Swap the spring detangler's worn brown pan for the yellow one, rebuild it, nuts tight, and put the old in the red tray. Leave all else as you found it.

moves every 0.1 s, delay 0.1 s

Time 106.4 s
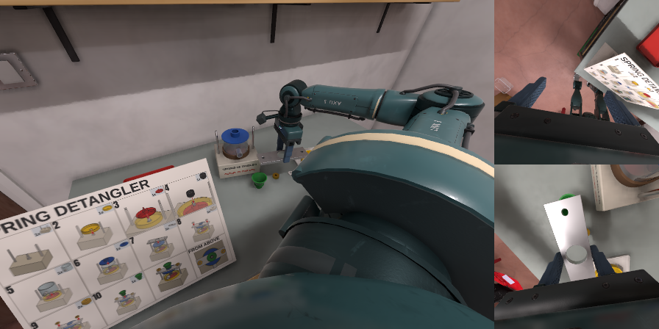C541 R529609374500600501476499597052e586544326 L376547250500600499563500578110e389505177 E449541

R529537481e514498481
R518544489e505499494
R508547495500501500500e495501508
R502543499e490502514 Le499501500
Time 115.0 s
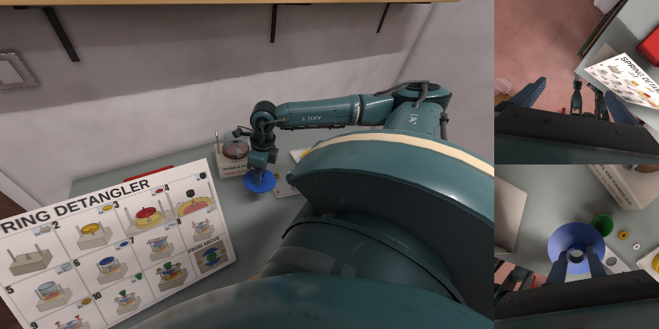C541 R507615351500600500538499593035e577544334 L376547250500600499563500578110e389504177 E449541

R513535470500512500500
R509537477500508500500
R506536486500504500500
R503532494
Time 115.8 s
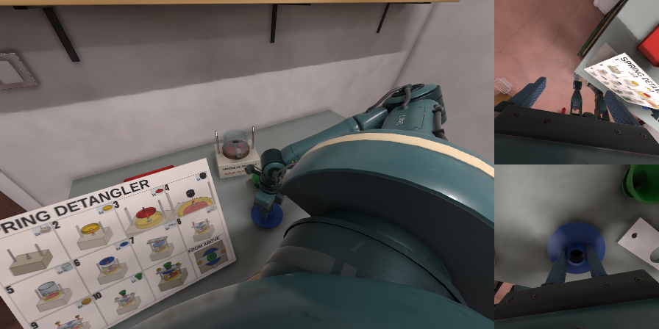C541 R513638338500600500552500585035e577545335 L376547250500600499563500578110e389504177 E449541

hold
hold
R500500500
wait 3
R500500500500500500515
hold
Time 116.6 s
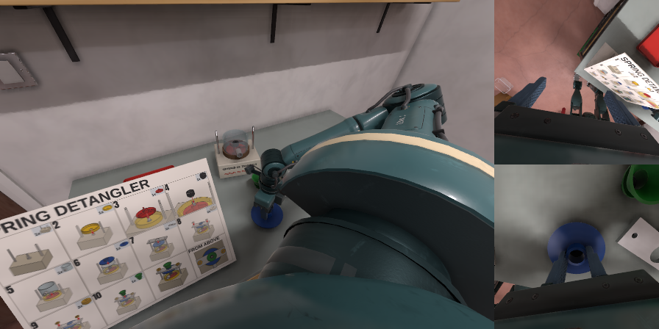C541 R513638337500600500552500585035e577545335 L376547250500600499563500578110e389504177 E449541

hold
hold
hold
hold
R500487501
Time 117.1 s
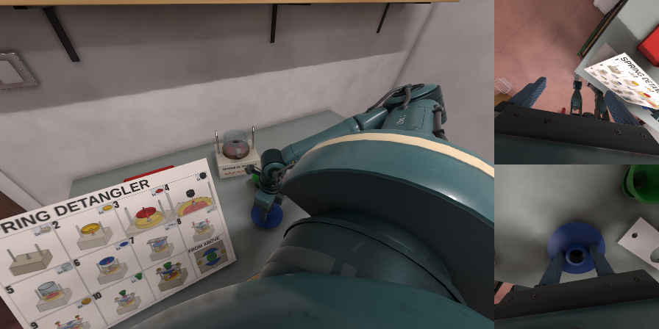C541 R513638337500600500552500585050e577545335 L376547250500600499563500578110e389504177 E449541

R499474502
R496463508500499500500
R493458516500497500540
R489463526500491500540
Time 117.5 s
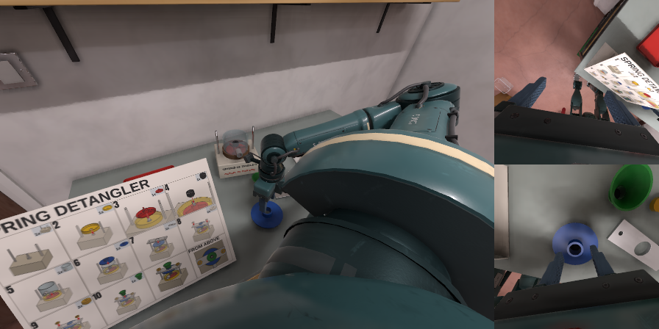C541 R511626340500600500551500586050e580543332 L376547250500600499563500578110e389504177 E449541

R486470534499486500540
R483474539499484500540
R481474542500484500540
R481474543500485500500
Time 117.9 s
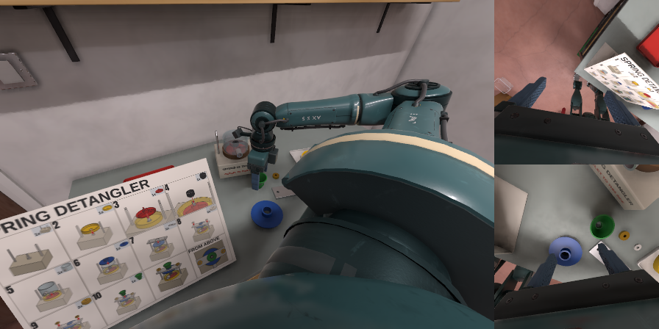C541 R505612356500600499533501595083e577543335 L376547250500600499563500578110e389504177 E449541

R481474543500485500500
R481477543501484500500
R481480544501483500500
R480484546500483500500e466497517 Le500500500
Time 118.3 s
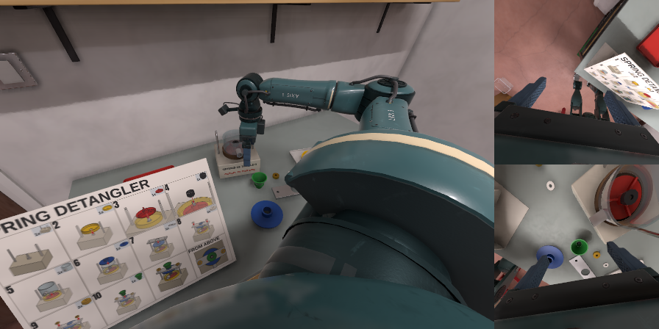C541 R497602375500600500509500600110e566545342 L376547250500600499563500578110e389504177 E449541

R479489548500484500500
R479495549501484500500
R480501546501485500500
R485508534501489500500
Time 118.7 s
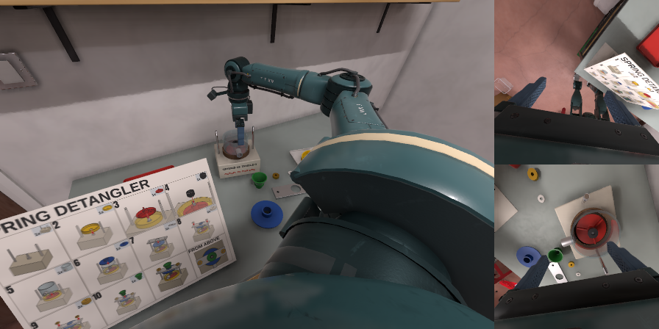C541 R488598396500600499485501599110e549544349 L376547250500600499563500578110e389504177 E449541

R492514520502493500500
R498511509
hold
hold
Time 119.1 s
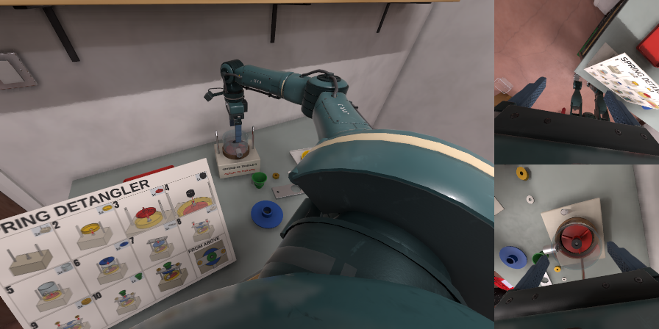C541 R484602403500600500476500597110e538545352 L376547250500600499563500578110e389504177 E449541

hold
hold
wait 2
R500508500
R500515500
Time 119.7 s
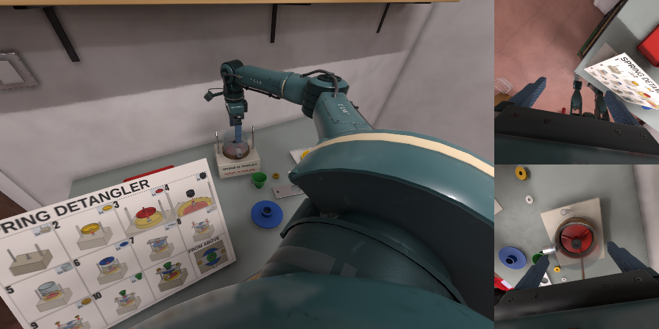C541 R484602403500600500476500597110e539545352 L376547250500600499563500578110e389504177 E449541

R500516500
R500514500
R500511500
R500508500
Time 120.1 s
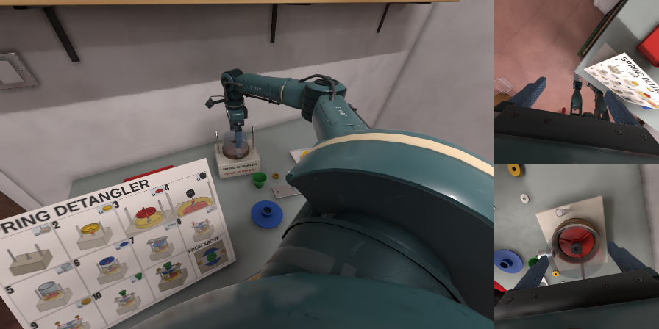C541 R485609403500600500476500597110e538547352 L376547250500600499563500578110e389504177 E449541

hold
hold
R500500500500500500486
hold
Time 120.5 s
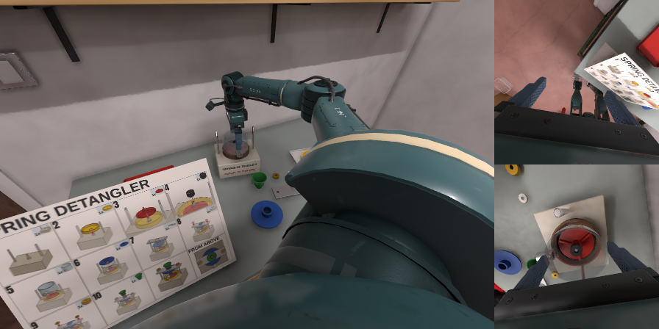C541 R485610403500600500476500597110e538548352 L376547250500600499563500578110e389504177 E449541

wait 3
R500500500500500500494
hold
hold
R500488500
R500476500
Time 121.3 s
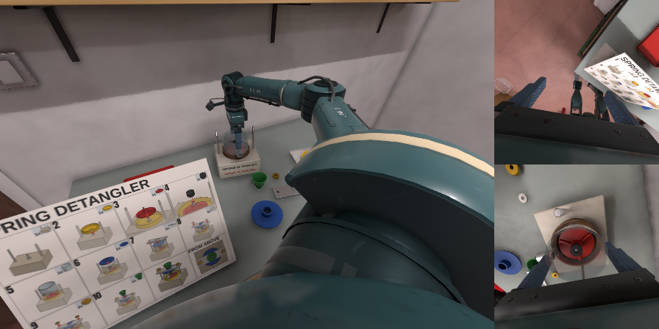C541 R485610403500600500476500597101e538548352 L376547250500600499563500578110e389504177 E449541

R500468500
R501465499
R501464498
R503466494
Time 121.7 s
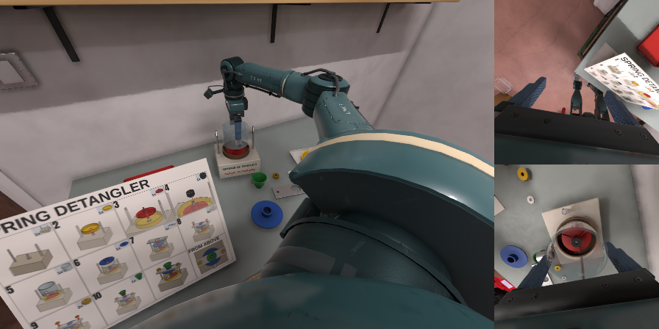C541 R485598403500600500476500597101e539544352 L376547250500600499563500578110e389504177 E449541

R508475480
R514485465
R518499457
R518511455
